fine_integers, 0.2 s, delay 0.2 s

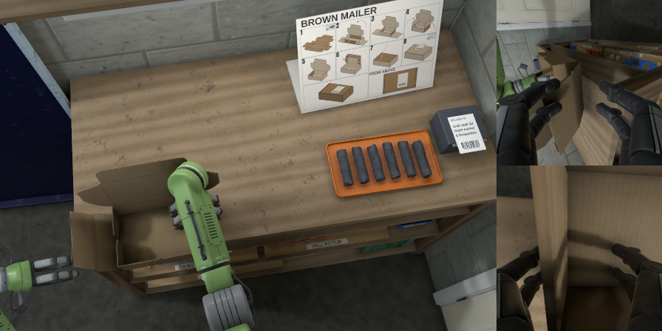R 590 -100 836, -4 2 -100, -10 99 2, 87, tips 18 -53 147, 18 51 147, -18 53 146, -18 -52 146. L 484 238 891, 12 -87 -47, 9 48 -87, 50, tips 18 33 146, 18 -33 147, -18 -32 146, -18 33 147. Base. Camera 180 -190 2204, 37 -5 -93, -15 -99 -1
59027,-9994,83628,1568,-30939,-321,8714,1811,-5254,14679,1842,5059,14733,-1842,5337,14599,-1842,-5194,14635,48421,23789,89100,216,25762,-15228,4982,1833,3284,14635,1842,-3297,14670,-1842,-3240,14648,-1842,3271,14668,0,0,0

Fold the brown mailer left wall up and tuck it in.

58677,-10192,82369,1549,-30778,-41,8480,1832,-5245,14699,1842,4886,14676,-1842,5275,14640,-1842,-5444,14700,52190,19033,92493,620,27075,-14344,5011,1833,3292,14676,1842,-3330,14675,-1842,-3390,14656,-1842,3303,14673,4,0,1
